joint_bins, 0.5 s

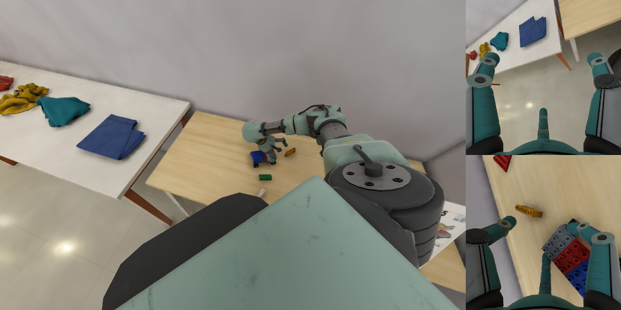R joints 54 50 -92 82 87 -116 11, 394 -504 70, -23 -61 -76, 26 71 -66, 87, tips 0 -57 146, 38 31 146, -38 30 146. L joints -30 68 74 122 -109 105 -142, 346 465 495, 66 -35 -66, -56 -82 -12, 142, tips 0 82 147, 71 -41 147, -71 -41 147. Torso joints 472. Base. Head -32 55. Camera 85 -37 757, 49 -31 -82, -53 -85 0

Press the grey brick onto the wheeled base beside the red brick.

128 128 128 128 128 128 128 168 128 128 128 137 127 129 120 128 129 128 128 128 128 128 128 128 255 128 128 128 128 128 128 128 128 128 128 128 128 128 128 128
